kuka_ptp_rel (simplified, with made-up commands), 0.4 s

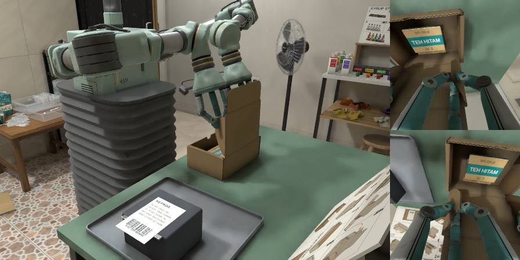R joints 101 24 -89 108 115 -113 58, 532 -73 158, 38 -5 -92, 43 89 13, 0, tips 0 -9 146, 5 5 145, -6 5 146. L joints 115 23 -109 107 112 -87 41, 538 74 157, 38 1 -93, -34 93 -13, 0, tips 0 10 146, 5 -3 146, -5 -4 146. Torso joints 292. Base. Camera 949 -736 454, -56 74 -38, 80 60 1

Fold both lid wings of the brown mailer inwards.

R: PTP_REL {A1 -3.90, A2 4.61, A3 6.23, A4 1.97, A5 0.09, A6 0.80, A7 -18.57}
R: SET_thumb({thumb_x 0.0, thumb_y -17.7, thumb_z 9.2})
R: SET_index({index_x 15.6, index_y 12.1, index_z 12.8})
R: SET_middle({middle_x -17.8, middle_y 11.9, middle_z 13.9})
L: PTP_REL {A1 -3.10, A2 5.62, A3 4.97, A4 0.77, A5 0.93, A6 0.49, A7 -19.55}
L: SET_thumb({thumb_x 0.0, thumb_y 18.0, thumb_z 9.7})
L: SET_index({index_x 18.7, index_y -11.2, index_z 14.0})
L: SET_middle({middle_x -17.9, middle_y -12.2, middle_z 13.8})
